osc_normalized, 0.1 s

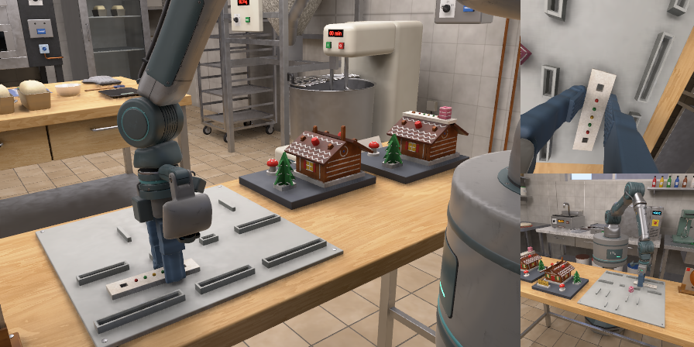R 576 71 842, -10 8 -99, -80 58 13, 34. Base. Camera 186 632 1236, 36 -87 -33, -93 -37 -3

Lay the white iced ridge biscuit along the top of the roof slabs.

[0.003, -0.002, 0.014, 0.000, 0.000, 0.000, 0.35, 0.000, 0.000, 0.000]
